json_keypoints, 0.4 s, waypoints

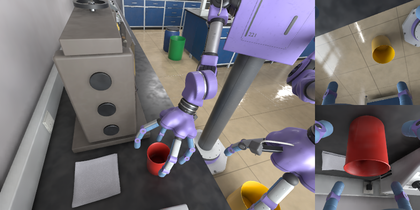R 741 -247 95, 46 -19 -87, 84 41 35, 153, tips 0 -87 179, 86 0 179, 0 86 179, -86 0 179. L 736 51 185, 0 0 -100, -38 -92 0, 195, tips 0 110 179, 110 0 179, 0 -110 179, -110 0 179. Camera 1008 -174 569, -69 -27 -67, -42 90 8
{"right": {"points": [685.3, -224.2, 198.8, 667.8, -283.1, 64.1, 813.2, -211.3, 125.4], "thumb": [0.0, -86.6, 178.7], "index": [85.5, 0.0, 178.7], "middle": [0.0, 86.3, 178.7], "ring": [-86.3, 0.0, 178.8]}, "left": {"points": [735.6, 50.6, 305.2, 694.4, -48.8, 185.1, 777.1, 150.1, 185.3], "thumb": [0.0, 109.8, 178.8], "index": [109.9, 0.0, 178.8], "middle": [0.0, -109.9, 178.8], "ring": [-109.9, 0.0, 178.8]}}

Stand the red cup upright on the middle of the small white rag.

{"right": {"points": [688.2, -226.3, 178.6, 676.5, -282.9, 45.6, 812.1, -214.7, 104.3], "thumb": [0.0, -83.7, 178.8], "index": [80.0, 0.0, 178.8], "middle": [0.0, 80.9, 178.9], "ring": [-80.8, 0.0, 178.9]}, "left": {"points": [735.6, 50.5, 305.2, 694.4, -48.9, 185.1, 777.0, 150.0, 185.3]}}
